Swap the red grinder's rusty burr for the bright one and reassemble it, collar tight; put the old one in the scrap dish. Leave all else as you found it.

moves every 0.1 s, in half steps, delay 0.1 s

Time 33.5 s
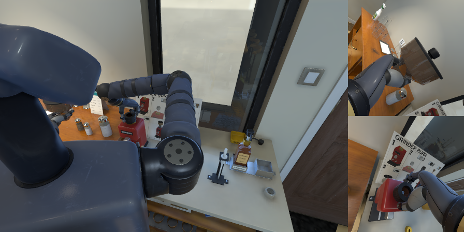C536 R444632429499600500569500573066t515506624i524587626m506587625r490540566l479539559e507568394 L378615416547504588588496453019t518462624i524420629m503437627r487387620l469389598e341641297

R500498498500600498500e418500492
R500500498500572498500e442498491
R500500498500530500500
hold
hold
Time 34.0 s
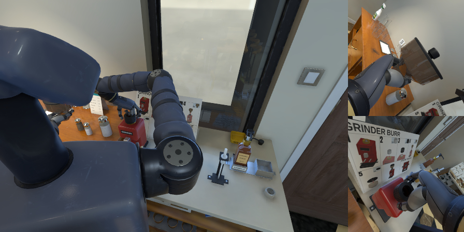C536 R444632429500600500598500519066t515506624i524587626m506587625r490540566l479539559e489566392 L378615416547504588588496453019t518462624i524420629m503437627r487387620l469389598e340641298

hold
hold
hold
hold
R502502500
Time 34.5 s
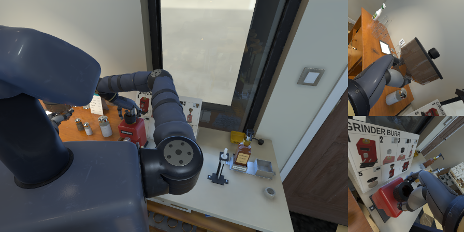C536 R444632429500600500598500520066t515506624i524587626m506587625r490540566l479539559e490566392 L378615416547504588588496453019t518462624i524420629m503437627r487387620l469389598e340641298

hold
R500500500
hold
Rt500506500i500495500m500494500
Rt500502500i500497500m500495500
